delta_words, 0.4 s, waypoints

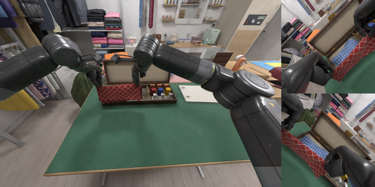R -18 283 419, 0 100 0, -22 0 98, 0, tips 19 44 120, 23 58 124, 5 42 123, -10 43 56, -22 42 51. L -217 281 409, 0 100 0, -11 0 -99, 0, tips 17 -36 123, 24 -47 125, 4 -42 123, -10 -43 56, -22 -42 50. Base. Head -3 30. Camera 1269, 1 64 77, 100 -1 0

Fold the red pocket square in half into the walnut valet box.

R right 16 down 9 away 41 tipaway 0t498505498i500497499m500495497r500500500l500500500 L right 16 down 9 away 40 tipaway 0t500487495i497507497m502504498r500500500l500500500 B500500500
